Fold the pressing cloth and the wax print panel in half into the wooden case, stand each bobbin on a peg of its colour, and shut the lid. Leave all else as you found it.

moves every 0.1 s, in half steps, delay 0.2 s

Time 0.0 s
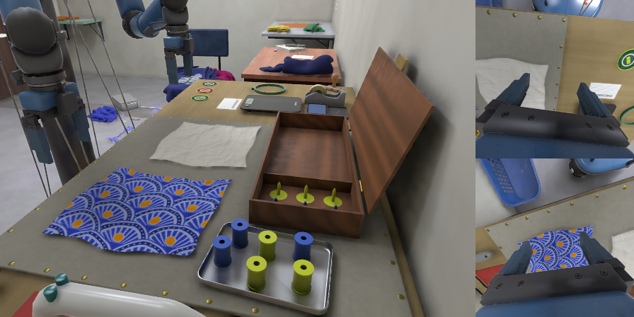C529 R411577400500600500531500595094e369535465 L455569507500600500532500595094e408534566

hold
B500497501
B501490502
B503479505
L498500495 B505469507
B506460509
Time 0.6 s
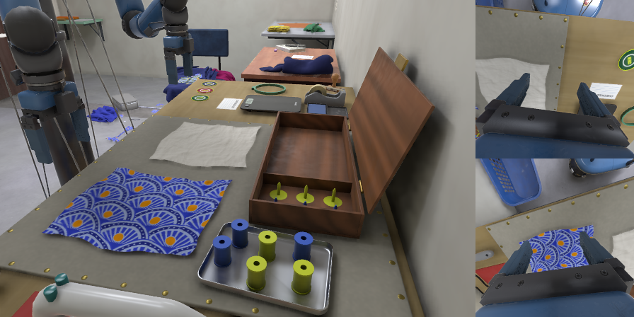C529 R412577398500600499531501595094e369535464 L455569505500600500531500595094e408534565

B507454511
B508449512
B508446513
B508446513
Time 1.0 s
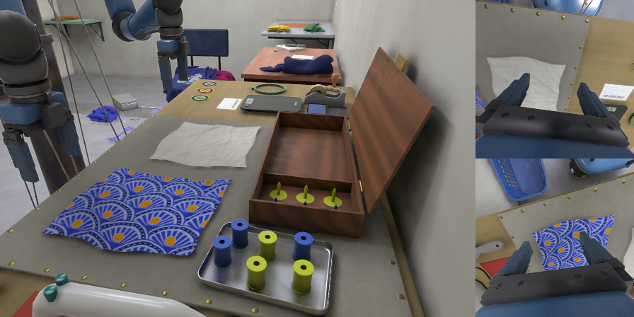C529 R413577381500600500528500596094e369535448 L453569489500600500528500596094e405534550

B508448513
B507451512
B506455510
B506462509
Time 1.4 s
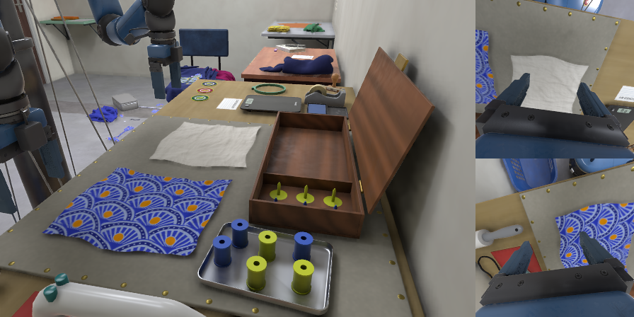C529 R416577357500600500524500597094e369535419 L452569467500600500524500597094e400534523

B505471507
B503480505
B501490502
hold
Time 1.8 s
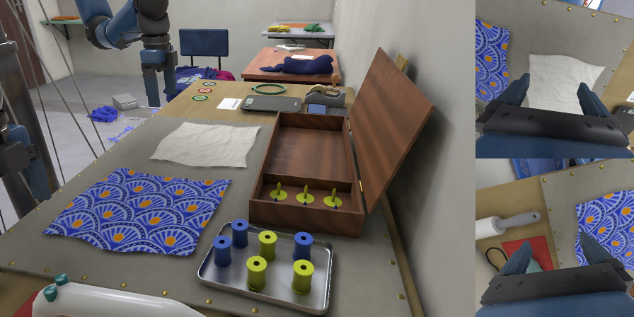C529 R418578344500600500522500598094e370535406 L451569455500600501522499598094e398534510

hold
hold
hold
hold
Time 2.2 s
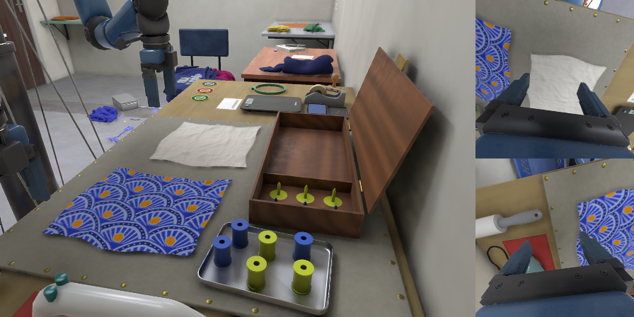C529 R418577345500600500522500598094e370535405 L451569456500600500522500598094e398534510

hold
hold
hold
hold
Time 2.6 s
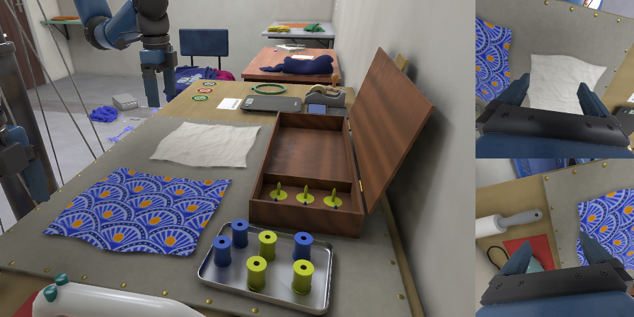C529 R418577344500600500522500598094e370535405 L451569455500600500522500598094e398534510

R507496513498494499460 L503498506501506498460
R516494525497486496460 L510496510502512496460
R526490541497478496460 L517494516501520494460
R534488555496472495500 L522494523501528494500
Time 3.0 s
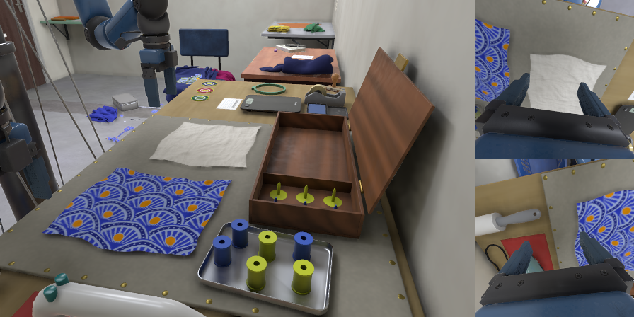C529 R420577347501600499516501599094e369536407 L452568456501600501526499597094e398534510

R540486565494468494460 L524492527504532493460
R543484568494466494470 L526490528503532490470
R543484568495464493500 L527490526503532490500
R543484568495464493500 L527492526503534490500
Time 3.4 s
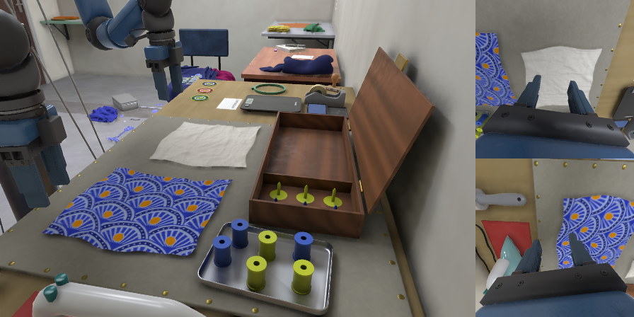C529 R429574360505600495493505600054e368538414 L457567461507600501548495588039e398534512

R542484566494466494500 L525492525503534490500
R542484566496466495500 L525492525504534493500
R543486568496464495500 L527490526504534493500
R544486571496464495500 L527490526504534493500
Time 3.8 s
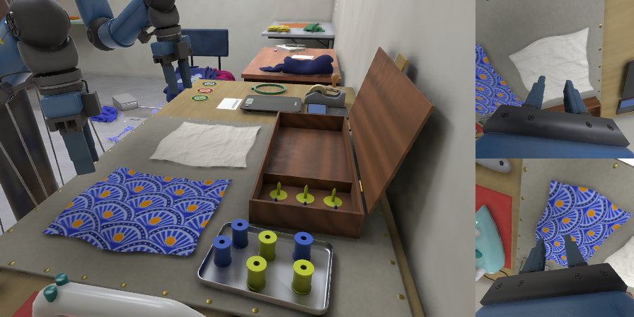C529 R437570373511599493470510595038e368539418 L463565466513599501566490575038e398535514

R544484571497464496500 L524492527503534495500
R543482568496464498500 L524490527504534497500
R543482568496464498500 L525490525504534497500
R542484570496464500500 L527490526504534497500
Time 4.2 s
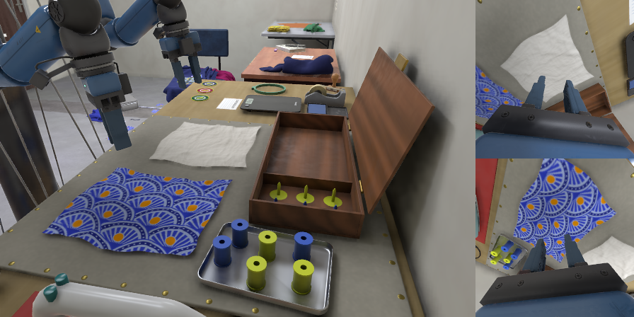C529 R448567391515599493442515580038e370539423 L469563473518598499585485551038e399535517

R542486570497464501500 L525492525505534498500
R542484570497464501500 L525492525505534498500
R540484569496464503500 L524492527504534500500
R540484569495466504500 L523490526506534501500
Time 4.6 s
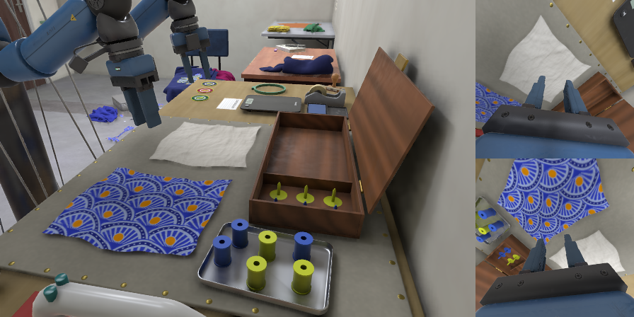C529 R456564405517598495424516563038e374538425 L474561478518598498594483530038e401535518

R542484570497466505500 L523490526506534501500
R542484570498464504500 L524492527504534500500
R539486566496466503500 L523492526504532502500
R534486559496470503500 L520492522505528503500
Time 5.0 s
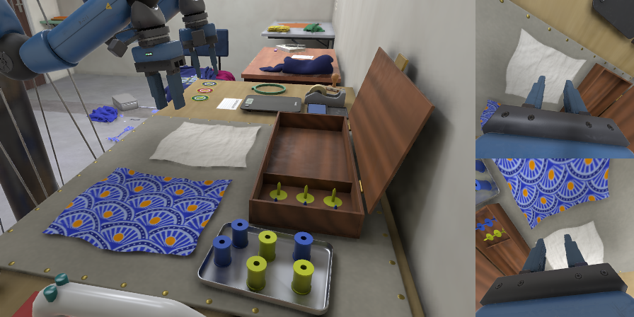C529 R466560420515599496409515540038e383535428 L480559484517598497599483504038e405534519

R526488545499476502500 L514494516504522500500
R516492529500484500500 L510496512503514499500
R507496513
L500498500500502500500
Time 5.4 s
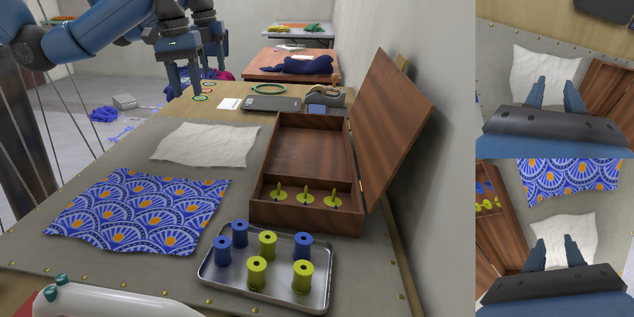C529 R473558433514599496403514518038e391531433 L484558488515599496597484483038e408533520

hold
hold
R500500500
R500508500e500506500 L500506500e500508500
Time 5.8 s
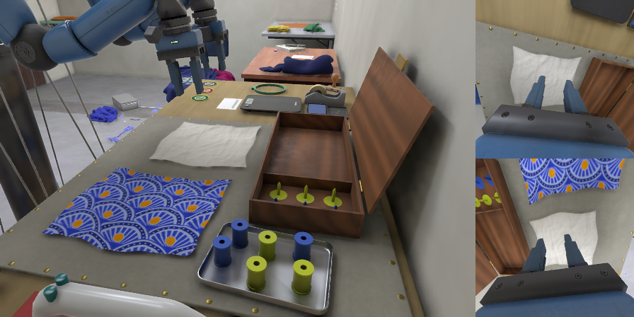C529 R473557433514599497403514518038e392531433 L484558488515599496597484482038e409532520

R500520500e500518500 L500518500e500520500
R500530500e502532501 L498532499e500534500
R500540500e500540500 L500542500e497542501
R500550500e497542501 L500552500e496544503
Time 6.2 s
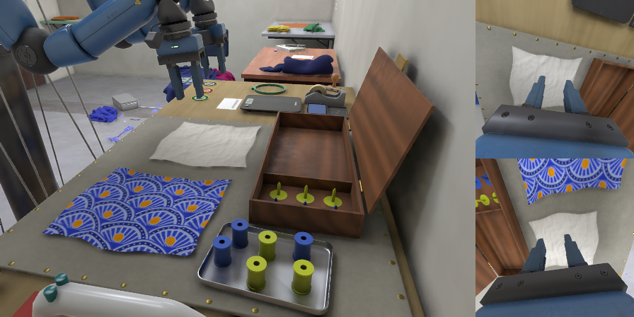C529 R473562433514599497403514518038e392535433 L484562488515599496597484482038e409537520

R500550500e497542501 L500550500e497542501
R498542499e500540500 L500542500e500542500
R497538501e500540500 L500538500e500540500
R499538502e500538500 L498538499e500540500
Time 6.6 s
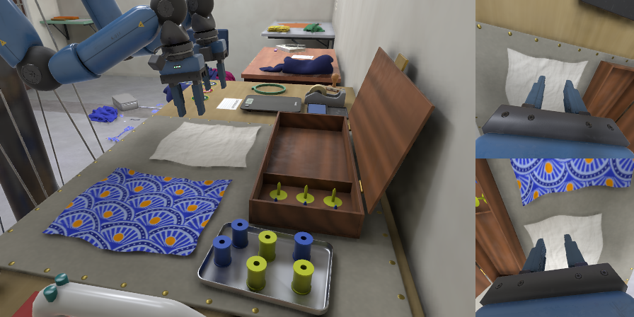C529 R473573433514599497403514518038e391545433 L484573488515599496597484482038e408546521

R500538500e502538501 L497538501e500540500
R500538500e503538499 L499536502e500540500
R500538500e500540500 L500538500e500540500
R500538500e500540500 L500538500e501540498
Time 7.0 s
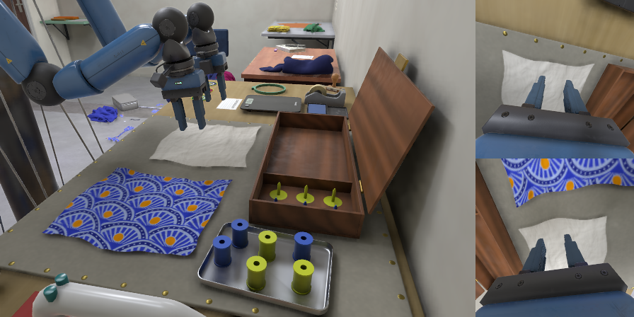C529 R473580433514599497403514518038e391551433 L484581488515599496597484482038e408553521

R498540499e500540500 L500538500e500540500
R498538499e502540501 L500538500e500540500
R500530500e504538500 L500530500e503538499
R500516500e506528501 L500516500e504528497
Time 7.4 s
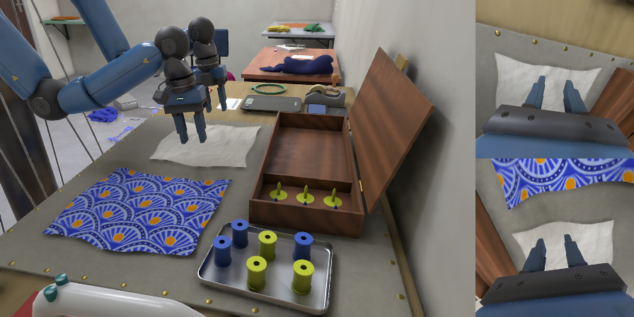C529 R473589433514599497403514518038e391560433 L484589488515599496597484482038e408562521

hold
hold
hold
hold
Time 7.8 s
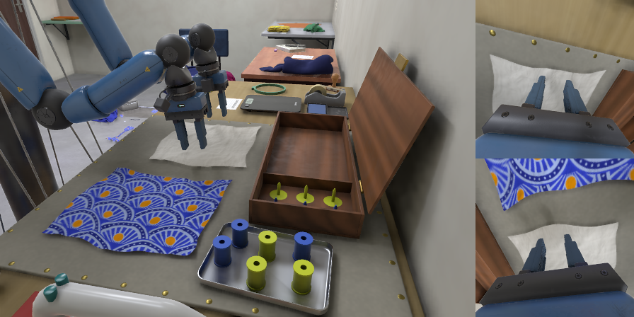C529 R473592433514599497403514518038e392566433 L484593488515599496597484482038e409568520

L500502500
R500506500501500503500 L500506500501500503500
R500518500501500507500 L500518500502500505500
R501528498503500511500 L501528498503500511500
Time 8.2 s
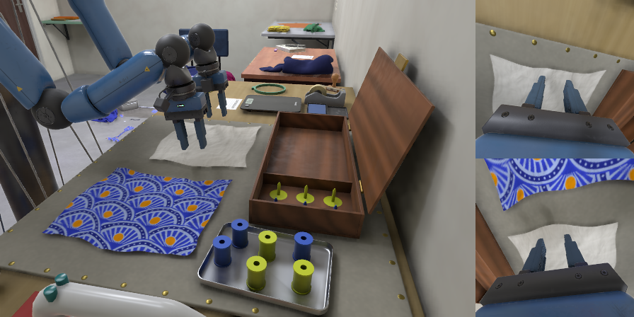C529 R473592433514599497403514518038e392566433 L484593488515599496597485482038e409567520

R501534498504500514500 L501534498503500515500
R499536497502500513500 L501536498503500515500
R499532497503500511500 L500532500502500513500
R501524498502500508462 L500522500502500508462
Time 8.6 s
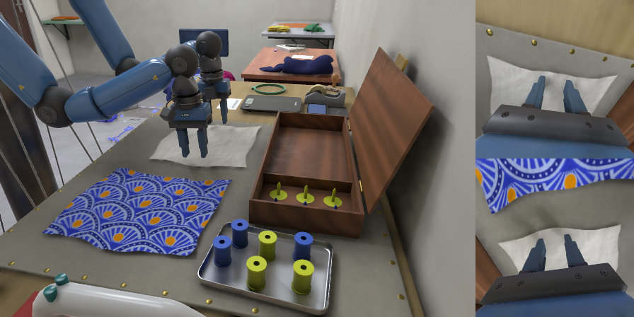C529 R473599433505600499402505518038e394565432 L484599488506600499598494482038e411566520

R500512500 L498512499
R498504499
L498508499
R500504500
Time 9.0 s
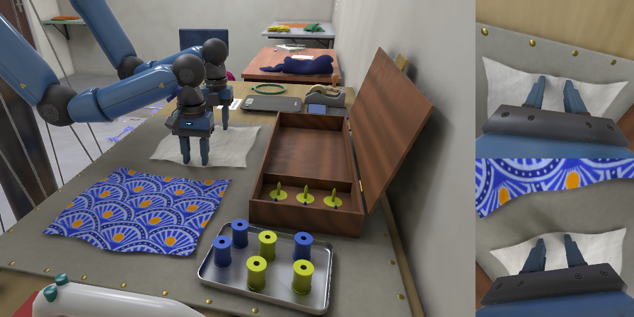C529 R473603432500600500402500518038e396564432 L484603488501600500598499482038e413565519

hold
hold
hold
hold
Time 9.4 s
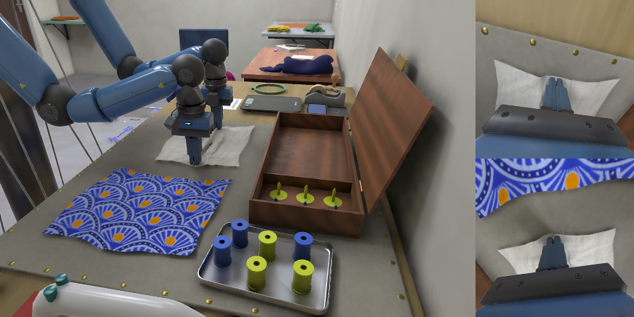C529 R473603432500600500402500518002e396564432 L484603488501600500598499482001e413565519

R503486499498500495500 L502490501498500495500
R507466499498500487500 L507468499498500487500
R513440498495500479500 L513440498497500480500
R519418494494500474500 L518418496495500475500
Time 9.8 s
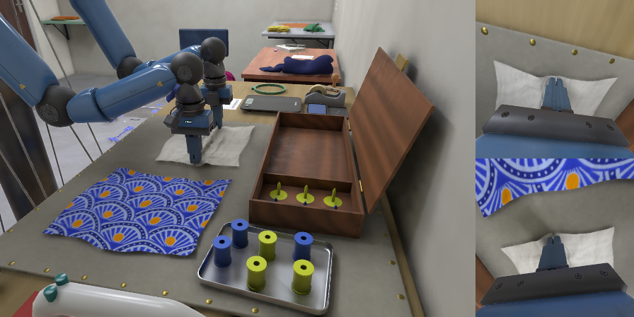C529 R474601432503600499402503518002e395564432 L485601488504600499598496482001e413565519

R530408491495502475500 L532408492494500474500
R541406488496502478500 L542406489496502478500
R549408485495502479500 L553408485497502480500
R554410484495502479500 L559410484497502480500
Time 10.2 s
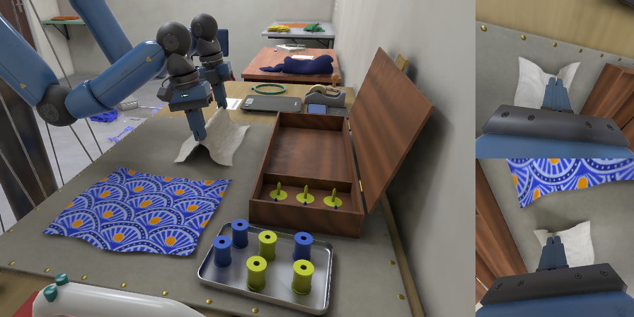C529 R479583431521598496404522518002e395564432 L490583486522597495596478482001e413565518

R553414485497502480500 L558414485496502482500
R546420486496502482500 L550420486498502483500
R532438490496502486500 L537438490498502487500
R522460493498502490500 L523460494498502490500
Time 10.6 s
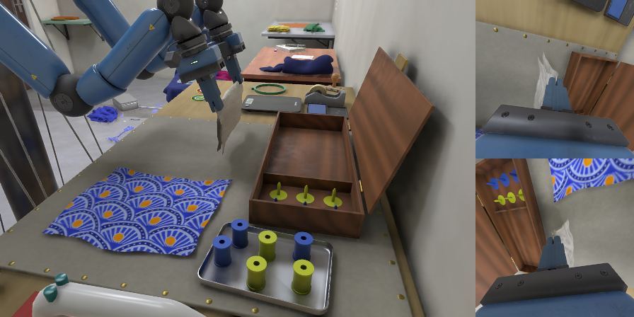C529 R491563427536593493409536519002e405558432 L503564483535593492592464481001e423558514

R511480497 L513480498
R503494499
hold
hold
